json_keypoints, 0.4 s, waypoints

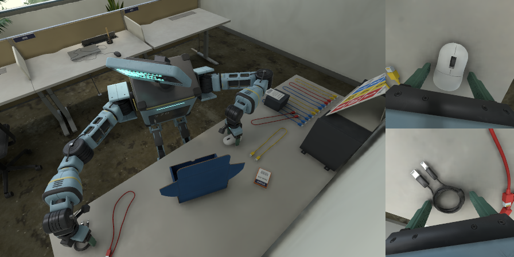R 646 -534 15, 8 -6 -100, 49 87 -1, 87. L 390 297 23, 0 10 -99, -100 -3 -1, 85. Base. Camera 992 -138 912, -64 20 -74, 34 94 -4
{"right": {"points": [636.4, -527.5, 134.8, 619.7, -581.0, 16.0, 672.0, -487.7, 14.8]}, "left": {"points": [390.0, 285.0, 142.1, 338.1, 296.1, 22.4, 442.7, 298.8, 23.1]}, "base": [0.0, 0.0, 0.000]}

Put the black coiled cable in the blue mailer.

{"right": {"points": [636.5, -527.5, 132.7, 621.6, -577.9, 13.8, 670.4, -490.8, 12.7]}, "left": {"points": [390.1, 284.8, 139.7, 341.5, 295.9, 20.2, 439.1, 298.5, 20.6]}, "base": [-0.1, 0.1, 0.000]}
